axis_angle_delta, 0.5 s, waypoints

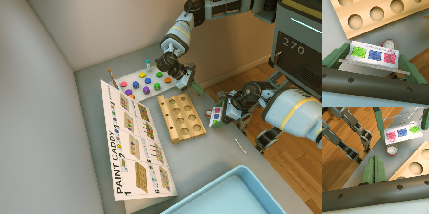R 475 -133 101, -54 55 -64, 71 70 0, 3. L 472 -7 62, 33 -33 -89, -70 -72 0, 105. Base. Camera 818 270 683, -19 -56 -80, -90 43 -8

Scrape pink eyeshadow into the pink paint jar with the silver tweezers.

right position: 0.0 0.0 0.0; gripper: 0.0
left position: 0.4 -0.4 0.6; rotation: 0.69 0.73 -0.01 16.2; gripper: 9.6
base: 0.0 0.0 0.0
